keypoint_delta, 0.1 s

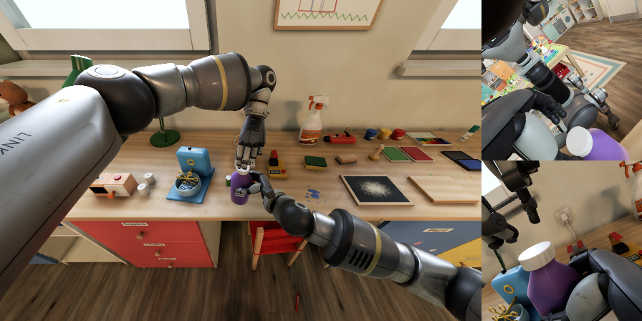R 1 396 330, -87 36 33, 35 1 94, 49, tips 12 9 105, 17 72 105, 3 71 105, -11 71 102, -23 73 92. L 9 297 336, -9 100 -2, 16 4 99, 52, tips 13 -7 104, 20 -72 106, 5 -71 105, -8 -34 55, -18 -33 50. Camera 551, 0 67 74, 100 0 0

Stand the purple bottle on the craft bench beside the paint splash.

R508513500506500518498500490t502538489i500478496m500488498r500495499l500500500 L502480500t501500500i500500500m500500500r500500500l500500500
